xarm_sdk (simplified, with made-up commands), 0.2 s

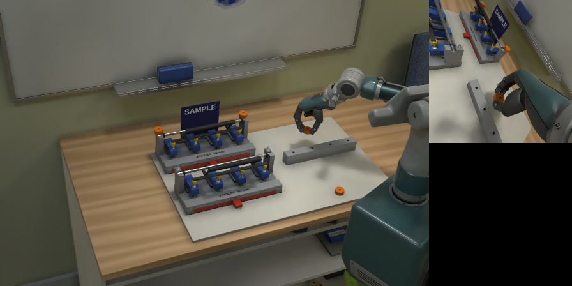R 559 -350 114, 0 -1 -100, 96 27 0, 17, tips 16 29 124, 23 60 125, 6 64 126, -10 42 56, -22 42 51. Camera -320 953 1197, 56 -57 -60, -69 -72 4
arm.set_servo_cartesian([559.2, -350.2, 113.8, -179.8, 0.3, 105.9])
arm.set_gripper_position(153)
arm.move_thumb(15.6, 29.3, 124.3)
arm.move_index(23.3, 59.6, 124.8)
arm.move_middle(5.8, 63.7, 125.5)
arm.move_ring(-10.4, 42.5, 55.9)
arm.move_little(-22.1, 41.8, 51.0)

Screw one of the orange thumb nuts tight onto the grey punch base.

arm.set_servo_cartesian([563.7, -298.1, 134.0, -179.7, 0.1, 106.0])
arm.set_gripper_position(22)
arm.move_thumb(15.5, 43.3, 120.5)
arm.move_index(22.5, 55.3, 123.4)
arm.move_middle(5.7, 55.0, 122.2)
arm.move_ring(-10.8, 42.8, 55.5)
arm.move_little(-21.7, 41.6, 51.5)
